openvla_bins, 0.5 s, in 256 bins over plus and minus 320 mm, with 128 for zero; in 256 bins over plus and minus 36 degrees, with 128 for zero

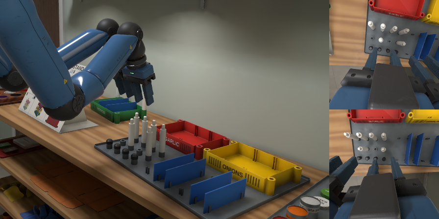R -67 -34 1190, 16 84 52, 77 22 -60, 38. L -134 -62 1272, 21 86 46, 62 24 -75, 38. Base. Camera 527, 6 -96 -27

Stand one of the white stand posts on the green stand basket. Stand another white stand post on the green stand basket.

129 140 135 128 126 127 102 128 141 135 128 126 127 104 128 128 128
